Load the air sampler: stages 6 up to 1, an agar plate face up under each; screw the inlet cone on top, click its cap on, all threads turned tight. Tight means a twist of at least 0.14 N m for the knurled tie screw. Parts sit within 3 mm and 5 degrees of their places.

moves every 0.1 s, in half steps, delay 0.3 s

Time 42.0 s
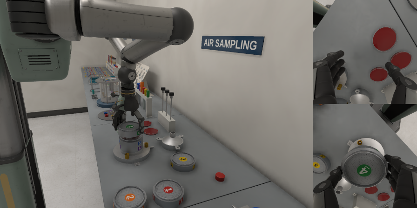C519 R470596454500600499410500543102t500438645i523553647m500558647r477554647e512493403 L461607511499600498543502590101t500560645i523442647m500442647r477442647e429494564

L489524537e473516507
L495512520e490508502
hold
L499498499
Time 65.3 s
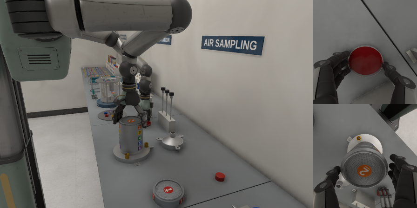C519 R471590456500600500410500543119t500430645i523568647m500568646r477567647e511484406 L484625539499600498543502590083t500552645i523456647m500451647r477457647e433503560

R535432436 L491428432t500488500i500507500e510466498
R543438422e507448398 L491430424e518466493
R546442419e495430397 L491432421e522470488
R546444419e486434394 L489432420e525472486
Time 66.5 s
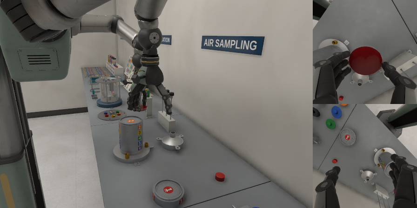C519 R495559415500600501410499543124t500428645i523570647m500570646r477570647e505461347 L479584499499600498543502590082t500551645i523456647m500452647r477458646e442484555

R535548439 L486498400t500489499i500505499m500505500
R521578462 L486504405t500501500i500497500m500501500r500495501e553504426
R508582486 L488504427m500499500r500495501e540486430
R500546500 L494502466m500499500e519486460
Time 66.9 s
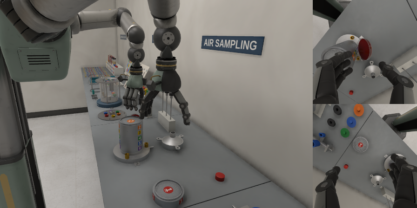C519 R507560395500600501410499544124t500428645i523570647m500570646r477570647e495467326 L477577478499600499543502590067t500542645i523461647m500458647r477463646e454477542

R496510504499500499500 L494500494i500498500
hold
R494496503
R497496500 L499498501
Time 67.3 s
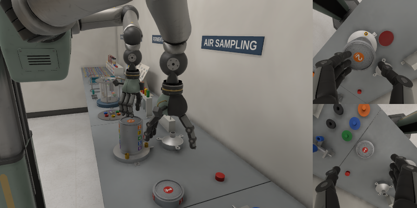C519 R510575390500600500410499544124t500428645i523570647m500570646r477570647e496474325 L475578462499600499543501590066t500542645i523459647m500458647r477459647e463476528

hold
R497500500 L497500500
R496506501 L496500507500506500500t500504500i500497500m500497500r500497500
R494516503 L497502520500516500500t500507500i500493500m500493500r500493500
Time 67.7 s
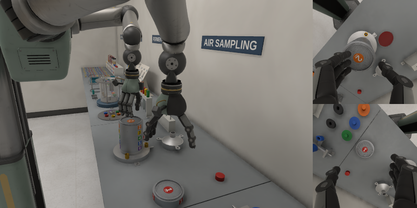C519 R510575391500600500410500544124t500428645i523570647m500570646r477570647e496474325 L475578462499600498543502590067t500543645i523459647m500458647r477458647e463476528

R492534503 L499506541500536500500t500510500i500490500m500490500r500490500
R489560503 L499510564499560499500t500512500i500489500m500489500r500489500
R486578503e516548513 L500514581499576499500t500512500i500489500m500489500r500489500
R483588503e516560515 L501518591500586500500
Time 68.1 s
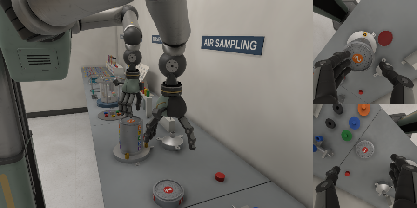C519 R510577390500600500410500544124t500428645i523570647m500570646r477570647e497475325 L475578464498600499548502588072t500545645i523456647m500456647r477456647e462476530

R487592502 L501528585500584500500
R494592500e509560514 L499542569499572499500e472508534
R503582497 L499560550500552500500
R511568497 L499580527500524500500
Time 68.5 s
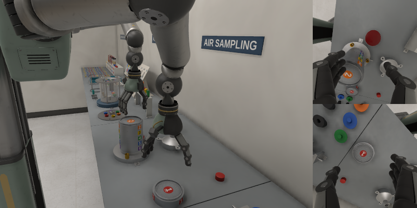C519 R507593391500600500410500544124t500428645i523570647m500570646r477570647e500484328 L475582480498600499586502550097t500558645i523443647m500443647r477443647e454474541

R516548498 L499592510e507574501
R513526498e504512507 L497592503e504586499
R507510499e503504506 L496586501e504578493
L496570501
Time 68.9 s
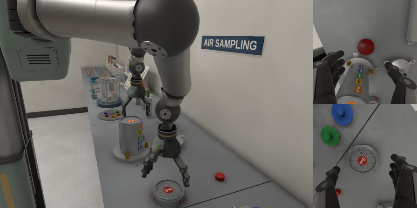C519 R508611391500600500410500544124t500428645i523570647m500570646r477570647e502495332 L476595492498600500599502514100t500560645i523442647m500442647r477442647e451480546

L496552501
L496532501
R497498500 L497514500
hold
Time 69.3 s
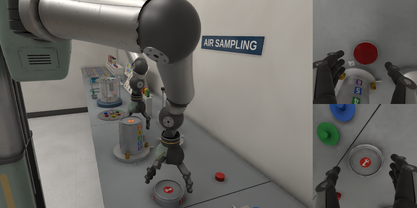C519 R510615391500600500410500544124t500428645i523570647m500570646r477570647e502497333 L476614492498600500599503514100t500560645i523442647m500442647r477442647e452496545

hold
hold
hold
hold
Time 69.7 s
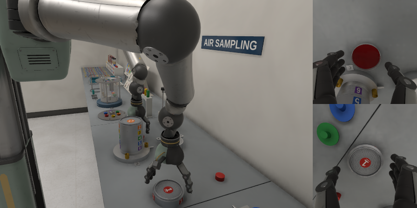C519 R510615390500600500410500544124t500428645i523570647m500570646r477570647e502497333 L476619492498600500599502514100t500560645i523442647m500442647r477442647e452499544

R496498504 L497498503
L497498506
L497500503
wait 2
L497506500
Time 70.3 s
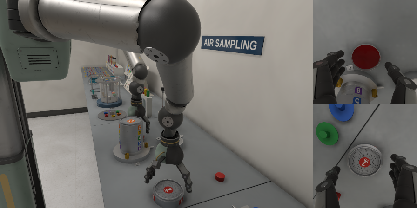C519 R510615391500600500410500544124t500428645i523570647m500570646r477570647e502497333 L476618493498600500599502514100t500560645i523442647m500442647r477442647e452499544

L497516500e497524497
L499526501e492538500
L499528504t500497500i500501500m500501500r500500499e493534499
L497522503t500494500i500505500m500505500r500504500
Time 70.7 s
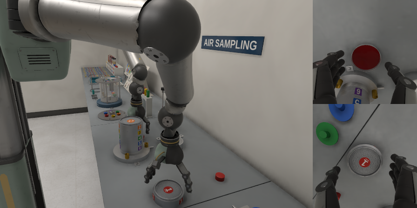C519 R510615391500600500410500544124t500428645i523570647m500570646r477570647e502497333 L476620493498600500599502514100t500560645i523442647m500442647r477442647e452500544

L497512500t500491500i500508500m500508500r500507500
Lt500490500i500511500m500511500r500510500
Lt500492500i500511500m500511500r500511500
Lt500493500i500505500m500505500r500510500
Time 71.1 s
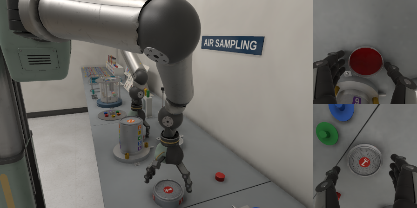C519 R510615391500600500410500544124t500428645i523570647m500570646r477570647e502497333 L476625493498600499599502514094t500557645i523445647m500445647r477444647e451506544

Lt500506500i500505500m500499500r500505500
Lt500503500i500501500m500501500r500499500
Lt500498500i500502500m500503500r500500499
Lt500489500i500506500m500508500r500505500
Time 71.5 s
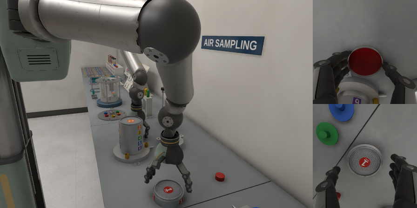C519 R510615391500600500410500544124t500428645i523570647m500570646r477570647e502497333 L476625493498600500599502514083t500551645i523455647m500451647r477455647e451506544

Lt500487500i500507500m500509500r500507500
Lt500488500i500507500m500509500r500507500
L499486501m500510500
L499468501m500509500
L497442500t500488500
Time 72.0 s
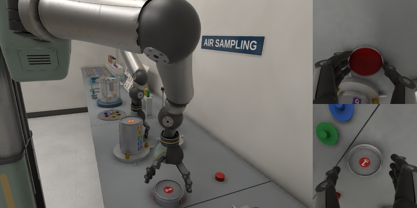C519 R510615391500600500410500544124t500428645i523570647m500570646r477570647e502497333 L476625493498600500599502514082t500552645i523458647m500452647r477457647e451506544

L496420499
L499406499
L499400499
L499398496e496432510
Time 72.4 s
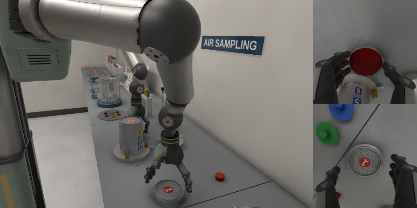C519 R510615391500600500410500544124t500428645i523570647m500570646r477570647e502497333 L476616493498600500599502514081t500552645i523458647m500453647r477458647e450502546

L499400496e494432506
L497404489e496436501
L495412476
L497436446
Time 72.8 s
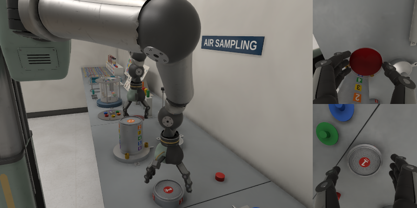C519 R510615391500600500410500544124t500428645i523570647m500570646r477570647e502497333 L476594492498600499599502514081t500552645i523458647m500453647r477458647e449488549

L493470418
L492490403
L492500403
L492504414
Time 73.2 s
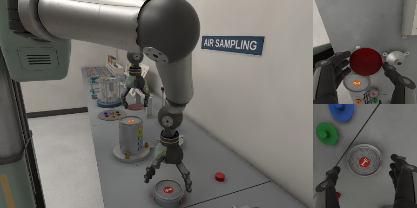C519 R510615391500600500410500544124t500428645i523570647m500570646r477570647e502497333 L475578483498600499599502514081t500552645i523458647m500453647r477458647e450477547

L491506429
L492506453e523504453
L494504475
hold
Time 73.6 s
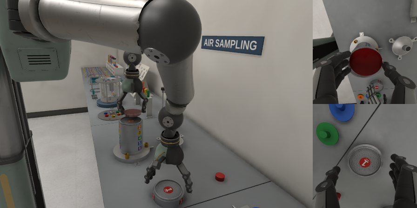C519 R510616391500600500410500544124t500428645i523570647m500570646r477570647e502497333 L474578463498600500599502514081t500552645i523458647m500453647r477458647e462478531

hold
hold
hold
R497508500 L496506499
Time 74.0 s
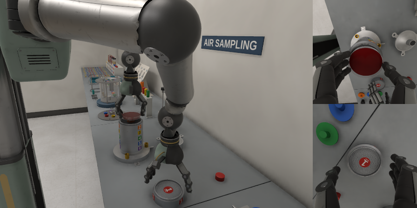C519 R510615391500600500410500544124t500428645i523570647m500570646r477570647e503497333 L473579458498600500599502514081t500552645i523458647m500453647r477458647e465479524

R497522500 L496514499
R497534500 L497518500
R497538500t500502500i500498500m500498500r500498500 L496516501t500491500i500504500m500506500r500504500
R497530500t500506500i500495500m500494500r500495500 L496512501t500497500i500501500m500502500r500501500
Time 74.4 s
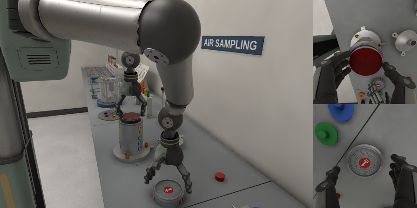C519 R510617391500600500410500544124t500428645i523570647m500570646r477570647e503497333 L473580458498600500599502514081t500552645i523458647m500453647r477458647e465479524

R497516500t500509500i500492500m500491500r500492500 L496506501t500501500i500499500m500499500r500499500
Rt500510500i500490500m500490500r500490500
R499500501t500509500i500489500m500489500r500489500 Lt500501500i500499500m500499500r500499500
Rt500505500i500496500m500499500r500496500 L499500501t500501500i500499500m500499500r500499500
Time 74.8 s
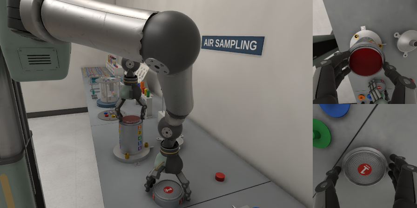C519 R510624391500600500410500544116t500432645i523566647m500565647r477566647e503502335 L473584457498600500599502514083t500553645i523458647m500452647r477457647e466482524

R497498503t500494500i500495500r500495500 Lt500503500i500497500m500497500r500497500
Rt500500501i500499500m500496501r500498500 Lt500506500i500491500m500494500r500491500
Rt500511502i500494500m500490501r500494500 Lt500508500i500487500m500491500r500487500
Rt500522502i500490501m500487501r500490501 Lt500504500m500494500r500490500
